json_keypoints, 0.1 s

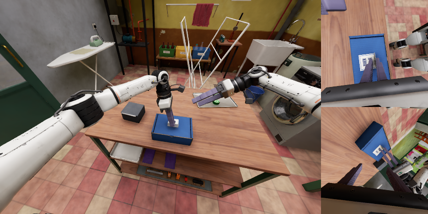R 603 -143 997, 1 78 -63, -56 52 64, 91. L 525 -17 902, -19 -28 -94, -98 6 18, 12. Base. Head 6 43. Camera 152 9 1367, 73 8 -68, 11 -99 0
{"right": {"points": [602.0, -236.2, 1072.2, 634.4, -172.0, 961.2, 572.1, -113.6, 1032.5]}, "left": {"points": [548.0, 17.0, 1014.8, 509.1, -16.0, 905.0, 540.9, -17.9, 899.1]}, "base": [0.0, 0.0, 0.000], "head": [0.106, 0.752]}

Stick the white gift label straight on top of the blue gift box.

{"left": {"points": [547.8, 16.9, 1007.8, 509.1, -16.0, 897.9, 540.9, -17.9, 892.1]}, "base": [0.1, 0.0, 0.000], "head": [0.104, 0.751]}
